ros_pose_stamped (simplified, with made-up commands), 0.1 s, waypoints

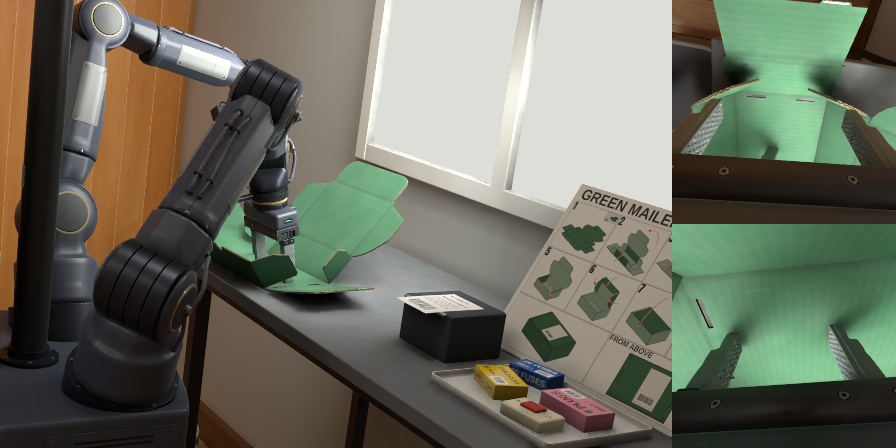R 452 153 16, 21 2 -98, -9 100 0, 80. L 447 321 114, 0 0 -100, 100 9 0, 110. Base. Camera -486 -1507 524, 52 82 -21, 85 -51 13
right_pose: {position: {x: 0.4523, y: 0.1531, z: 0.0165}, orientation: {x: -0.047, y: 0.993, z: 0.006, w: 0.106}}
right_gripper: {position: 0.0800}
left_pose: {position: {x: 0.4466, y: 0.3207, z: 0.1143}, orientation: {x: 0.675, y: 0.738, z: 0.001, w: 0.002}}
left_gripper: {position: 0.1098}
base: {forward: 0.0000, left: 0.0000, turn_left: 0.000}

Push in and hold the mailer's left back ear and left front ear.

right_pose: {position: {x: 0.4517, y: 0.1523, z: 0.0059}, orientation: {x: -0.047, y: 0.994, z: 0.006, w: 0.100}}
right_gripper: {position: 0.0802}
left_pose: {position: {x: 0.4489, y: 0.3230, z: 0.0992}, orientation: {x: 0.673, y: 0.739, z: 0.001, w: 0.002}}
base: {forward: -0.0004, left: 0.0001, turn_left: 0.000}
